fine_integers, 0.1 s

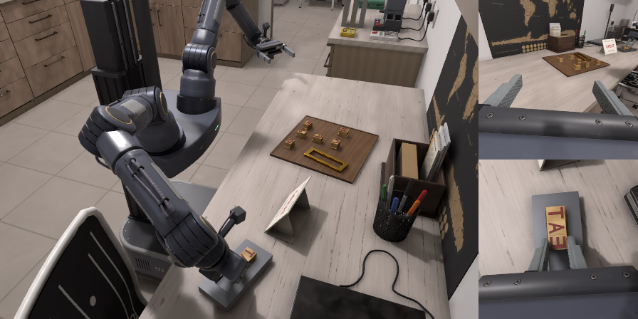R 471 -552 788, 17 47 -86, 94 -34 0, 27. L 326 445 888, 71 -70 -7, -70 -71 -5, 110. Base. Camera 643 -1006 1450, -27 75 -60, 95 33 -1
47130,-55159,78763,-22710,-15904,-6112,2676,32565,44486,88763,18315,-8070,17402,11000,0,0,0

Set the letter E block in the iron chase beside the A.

47174,-55006,78716,-22686,-15916,-6135,3980,32565,44492,88761,18304,-8069,17413,11000,3,4,1
